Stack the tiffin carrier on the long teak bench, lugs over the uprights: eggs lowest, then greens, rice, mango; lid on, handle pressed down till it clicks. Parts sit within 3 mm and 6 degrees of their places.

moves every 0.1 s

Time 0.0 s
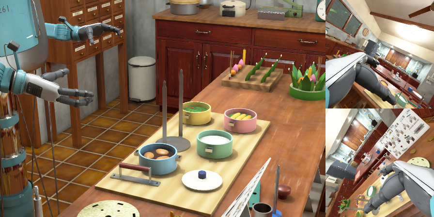C521 R440606564571510570562538432096t515488623i521606624m504606625e332613587 L442611730553517417416527453096t515512623i521394624m504394625e333593736

hold
R501499500498499500500 L503498499501499499500
R504498501495498500500 L507496499504498498500e501501501
R508497501489496499500 L515491497508495495500e503502503
R512496502482494499500 L526486494512491492500e507505504
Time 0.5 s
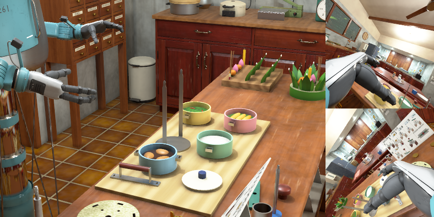C521 R442605565568518572566529431096t515488623i521606624m504606625e333612585 L447609729558520421421536451096t515512623i521394624m504394625e334594736

R515496501475491499500 L537482492514487492500e513510505
R518496500470489498500 L545480489515484492500e520515507
R518498498468487498500 L549483485515484495500e529518509
R516500496467486498500 L552488481513485499500
R514502492467485498500 L552492476510488503500
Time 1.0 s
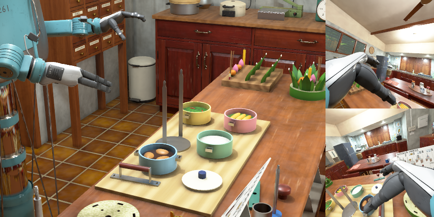C521 R450605564554552566580493440096t515488623i521606624m504606625e341606573 L470601723577530444438555444096t515512623i521394624m504394625e347602741

R513504489468484498500 L549498470508492506500
R512503485469483497500 L545502465508497508500
R511502482469482497500 L542504461509501510500e572502529
R509498480470481496500 L539504458510504510500e574497522
R506493479472480494500 L536503456510507510500
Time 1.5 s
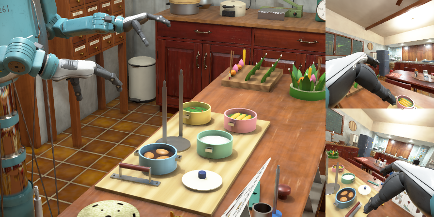C521 R456607554539584538592463487096t515488623i521606624m504606625e349596560 L496603702572551453431554453096t515512623i521394624m504394625e383605755

R503490479475481493500 L533501454512510510500
R501488482479483494500 L531500452514512510500
R500489488484488495500 L531498450517515509500
R499492492490492497500 L531495449520519508500
R498496496495496498500 L529493452523523507500
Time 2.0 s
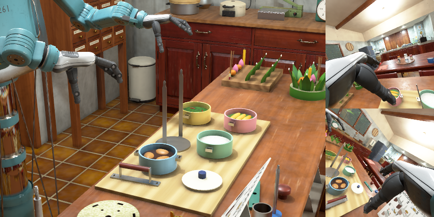C521 R456602546539589521587456521096t515488623i521606624m504606625e353588554 L512603675550576458415551491096t515512623i521394624m504394625e420597751

L526493457525525506500
R500500500500500500500 L521493464523528504500
L516494471520531502500
L508496477514531500500
L501498481506528499500
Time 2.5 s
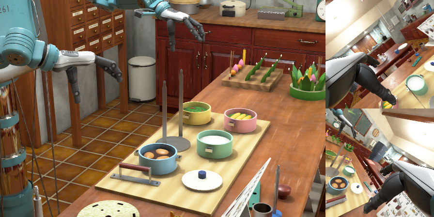C521 R456602545540589521587456522096t515488623i521606624m504606625e353588554 L519602660529591470422541548096t515512623i521394624m504394625e444576745

L496500485500521499500
L495501490496514498500
L497501494496507499500
hold
L500499499499501500500
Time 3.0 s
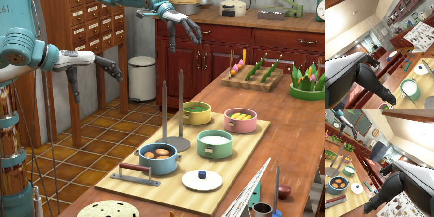C521 R456602546540589521587456522096t515488623i521606624m504606625e353588554 L517602656523590462436543563096t515512623i521394624m504394625e446572746

hold
hold
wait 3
Re501503499 Le501501501
R500499500
Re501506498 Le502504502
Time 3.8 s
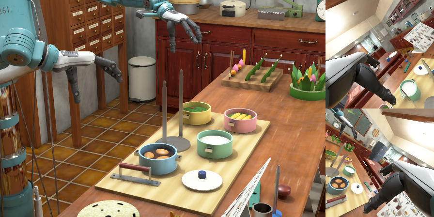C521 R456602546540589521587456522096t515488623i521606624m504606625e353589554 L517602655523589462436544563096t515512623i521394624m504394625e446572746

Re501507497 L500499499e502506502
Re501509496 Le502508501
Re502508496 L500498500e503508502
Re502509496 Le503509502
Re502510495 L500499500e503509502
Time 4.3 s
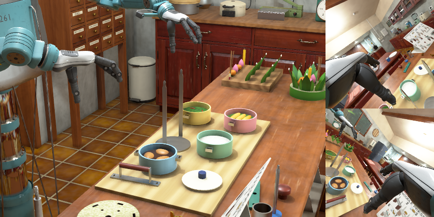C521 R456602545540589521587456522096t515488623i521606624m504606625e354593552 L517602655523589462436544563096t515512623i521394624m504394625e447576747

R500499500e503511495 Le504510501
Re504512495 Le504512501
R500499500e504513494 Le504512501
Re504513494 Le505513501
Re505513494 L500499500e505513501
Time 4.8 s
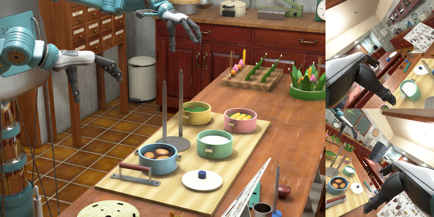C521 R456602546540589521587456522096t515488623i521606624m504606625e356600549 L517602655523589462436544563096t515512623i521394624m504394625e450582747

Re505513494 Le505513501
R500499500e505513494 Le505513500
Re506512494 Le505513500
Re506512494 Le505513500
Re506512494 Le506513499
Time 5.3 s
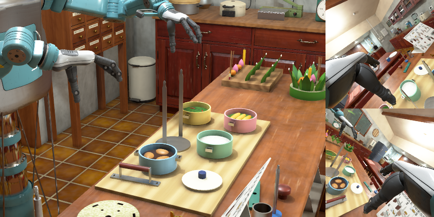C521 R456602545540589521587456522096t515488623i521606624m504606625e359607545 L517602655524589462436544563096t515512623i521394624m504394625e452589747

Re506512494 Le506513499
Re507512494 Le506513499
Re507512494 Le506513499
Re507511494 Le506513498
Re507511494 Le506513498
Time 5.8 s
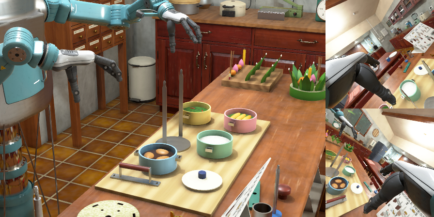C521 R456602545540589521587456522096t515488623i521606624m504606625e362613542 L517602655523589462436544563096t515512623i521394624m504394625e455597747

Re508511494 Le507513498
Re509512494 Le507514497
Re509511494 Le507514497
R500500500e509511494 Le507513497
Re509511494 L500500500e508513496
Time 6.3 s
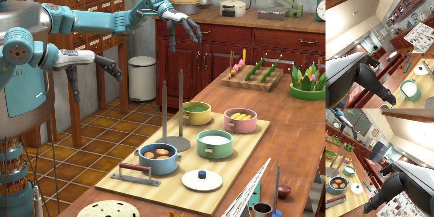C521 R456602545540589521587456522096t515488623i521606624m504606625e367619539 L517602655524589462436544563096t515512623i521394624m504394625e459604745

Re510511494 Le508514496
Re509509495 Le507512496
R500501500e507507496 Le506510496
Re506506497 L499500500e505508497
Re506506497 Le504507498
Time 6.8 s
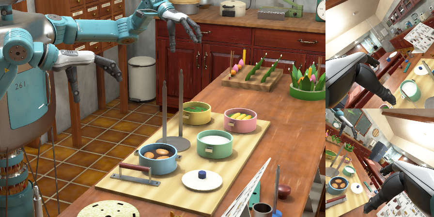C521 R456602545540589521587456522096t515488623i521606624m504606625e371624536 L517602655524589462436544563096t515512623i521394624m504394625e463610743

Re505504497 Le504506498
L501501500
R500501500e503503499 Le503504498
Re503503499 L500501500
hold
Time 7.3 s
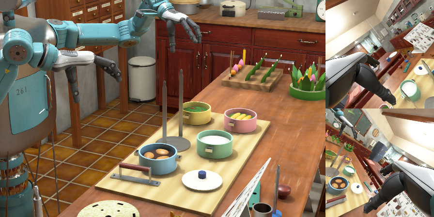C521 R456602545540589521587456522096t515488623i521606624m504606625e373626535 L517602655524589462436544563096t515512623i521394624m504394625e465612742

hold
hold
hold
hold
B502500502
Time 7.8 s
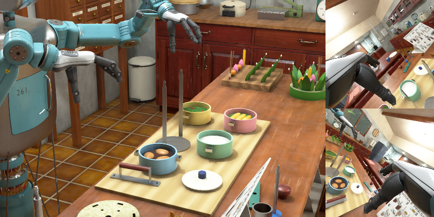C521 R456602545540589521587456522096t515488623i521606624m504606625e373626535 L517602655524589462436544563096t515512623i521394624m504394625e465612742

B511502508
B525504518
R504502500 B539506528
B549508536
B554509541
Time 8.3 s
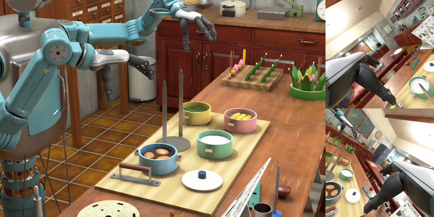C521 R481602550538589524585456529096t515488623i521606624m504606625e399626533 L533602664527589464431544558096t515512623i521394624m504394625e473612747

B556510542
B553509540
B547508535
B537506528
B524504518
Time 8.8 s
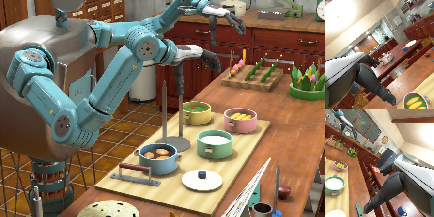C521 R521602562534589529581456540096t515488623i521606624m504606625e445626534 L557603683531589468424544548096t515512623i521394624m504394625e488612757

B510502508
hold
hold
hold
hold
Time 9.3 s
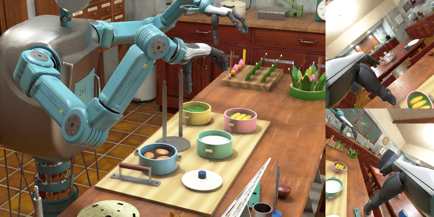C521 R527602565534589530579456542096t515488623i521606624m504606625e449626535 L560602686532589468423544546096t515512623i521394624m504394625e489612758

hold
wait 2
Lt500503499i500496498m500499499
Lt499510495i500488494m500492496
Lt499517490i500479487m500484490
Lt501520486i500480486m500483488
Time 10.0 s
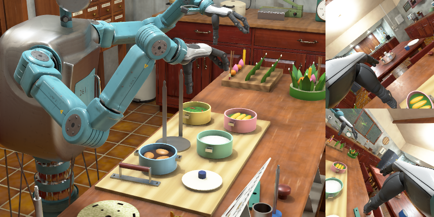C521 R527602565534589530579456542096t515488623i521606624m504606625e449626535 L560602686532589468423544546096t514521619i521387621m504387621e489612758

Lt502515488i500484486m500484487
Lt500509492i500492491m500490492
Lt498504496m500494495
Lt497501498i500498498
Lt500500499
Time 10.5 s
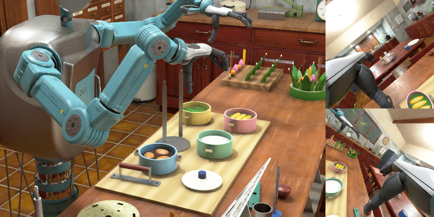C521 R527602565534589530580456542096t515488623i521606624m504606625e449626535 L560602686532589468423544546096t514536607i521370607m504370608e489612758

Rt500497499i500504498m500501499
Rt500490495i500512494m500508496
Rt500482490i500519488m500514491
Rt501480486i500521485m500516489
Rt499485488i500515488m500516488
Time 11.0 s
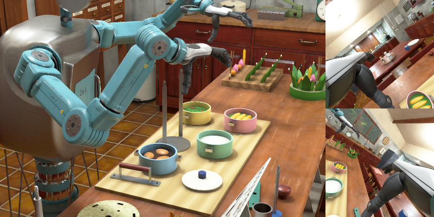C521 R527602565534589530580456542096t515475617i521618618m504616620e449626535 L560602686532589468423544546096t515536606i521370607m504370608e489612758

Ri500508491m500512490
Rt497497496i500504496m500507494
hold
Rt501499499
R497504502499500501500 L497505500501500501500
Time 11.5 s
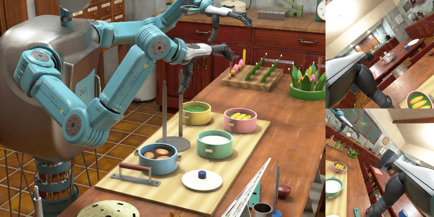C521 R527602565534589530579456542096t513464606i521630607m504630608e449626535 L560602686532589468423544546096t515536606i521370607m504370608e489612758

R494509506498499502500 L493511501502500503500
R489519511497499504500t501500500 L487522502504499505500
R483528516495498506500 L482533502506499507500
R478534520493498508500 L477541503508500509500
R476538522493497509500 L474544504509500510500
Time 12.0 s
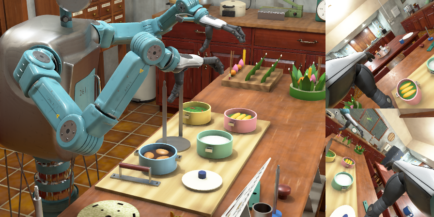C521 R521612570527593525581464546096t515464607i521630607m504630608e444631534 L554614687524594476419534548096t515536606i521370607m504370608e485615762

R475539523493497509500 L473546503509499510500
R475540523492497509500 L473547503509499511500
R475540523492497509500 L474546503509500511500
R475540523492497509500 L474547503509500511500
R475540523492497509500 L475547503509500510500
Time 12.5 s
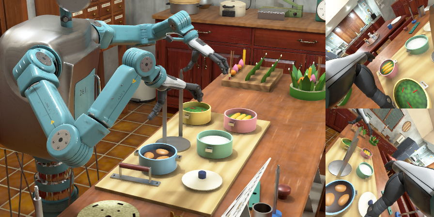C521 R506636583509599510583487554096t515464607i521630607m504630608e438638534 L537642690504600494414507551096t515536606i521370607m504370608e480619766

R475540523492496509500 L476546503509501509500
R476540523492496508500 L483541502506501507500e495506503
R478540520493497507500 L490534502503500504500
R485536514495498505500 L496524501
R492530508 L498515500501500501500
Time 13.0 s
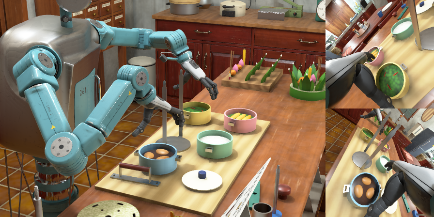C521 R494657594495600497580506559096t515464607i521630607m504630608e435645536 L529662692494600503415493552096t515536606i521370607m504370608e477623767

R496521503499499501500 L500508500
R499514500 L500505500
R500508500
R500505500
hold
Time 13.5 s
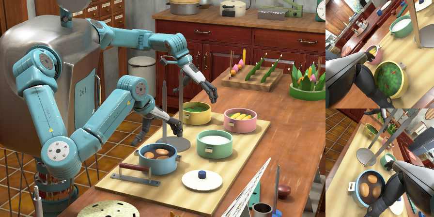C521 R493664595494600496580507560096t515464607i521630607m504630608e432648537 L529664692494600504415493552096t515536606i521370607m504370608e477624767

hold
hold
R500505500
R500511500t500503502i500496503m500497502
R500519500t500505505i500494505m500495505
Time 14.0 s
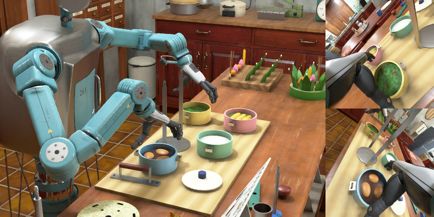C521 R493667595494600496580507560096t515465607i521628608m504629609e431648537 L529664692494600504415493552096t515536606i521370607m504370608e477624767

R500523500
R500520500i500495504m500496504
R500515500t500503502i500495504m500495504
R500508500t500503502i500495504m500495504
Rt500503502i500495504m500495504
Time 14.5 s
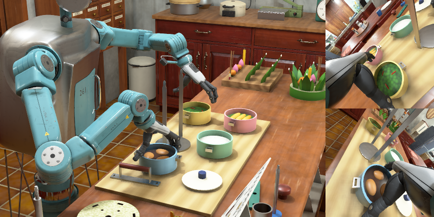C521 R493675595494600496580507560096t515470612i521622614m504622615e426651537 L529664692494600504415493552096t515536606i521370607m504370608e477624767

Rt500503502i500501500m500495504
Rt500503502i500501499m500494504
Rm500497502
Rt500503502m500499500
Rt500503502
Rt500503502m500500499
Rt500503502
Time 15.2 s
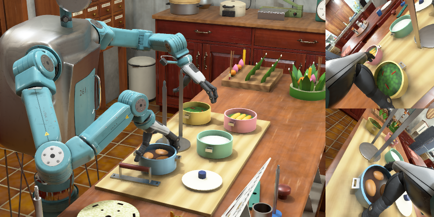C521 R493675595494600496580507560096t515477617i521622614m504619618e426651537 L529664692494600504415493552096t515536606i521370607m504370608e477624767

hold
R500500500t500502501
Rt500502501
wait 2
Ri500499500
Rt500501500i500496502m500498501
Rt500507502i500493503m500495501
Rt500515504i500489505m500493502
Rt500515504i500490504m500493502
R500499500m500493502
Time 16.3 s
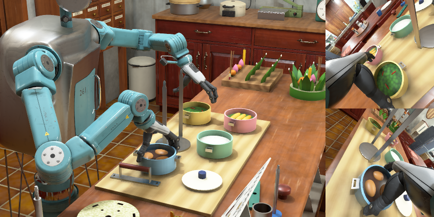C521 R493675595494600496580507560096t515484620i521616616m504616619e426651537 L529664692494600504415493552096t515536606i521370607m504370608e477624767

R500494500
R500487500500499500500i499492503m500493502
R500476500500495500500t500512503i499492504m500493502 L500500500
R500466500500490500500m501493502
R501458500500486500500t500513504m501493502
